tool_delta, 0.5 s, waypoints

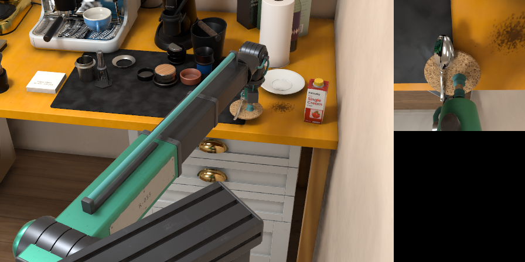R 148 1015 1400, 0 100 0, 100 0 6, 0. Camera 1043, -1 61 79, 100 1 0

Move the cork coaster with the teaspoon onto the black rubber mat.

R545402509500500500500
